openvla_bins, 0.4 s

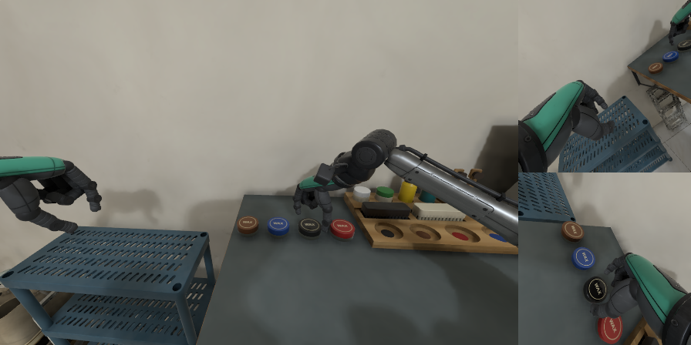R 125 110 471, 3 92 40, -57 -31 76, 45, tips 15 6 124, 15 87 126, 6 43 74, -10 40 66, -22 39 60. L -289 68 313, 20 79 58, -25 61 -75, 14, tips 15 -26 124, 15 -68 125, 6 -43 74, -10 -40 66, -21 -39 60. Base. Head 6 10. Camera 341, -3 -91 -40

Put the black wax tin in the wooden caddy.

128 132 130 128 128 128 119 128 128 128 128 128 128 128 128 128 128 128 128 128 128 128 128 128 128 128 128 128 38 128 128 128 128 128 128 128 128 128 128 128 128 128 128 128 128 128 128 128 128
